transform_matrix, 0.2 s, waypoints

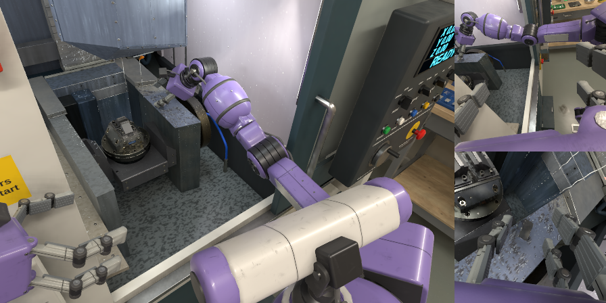R 942 -205 65, 70 23 -67, 61 -69 39, 58. L 384 211 272, 15 -92 -36, -98 -17 4, 128. Camera 44 257 692, 56 -50 -66, -62 -78 7
right matrix: 0.377 0.605 0.701 0.942 0.682 -0.694 0.233 -0.205 0.627 0.390 -0.674 0.065; gripper: 0.058
left matrix: 0.101 -0.984 0.149 0.384 -0.343 -0.175 -0.923 0.211 0.934 0.042 -0.355 0.272; gripper: 0.128

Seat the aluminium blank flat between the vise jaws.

right matrix: 0.394 0.596 0.699 0.944 0.676 -0.704 0.220 -0.211 0.623 0.386 -0.680 0.065
left matrix: 0.101 -0.984 0.148 0.383 -0.343 -0.174 -0.923 0.211 0.934 0.042 -0.355 0.272
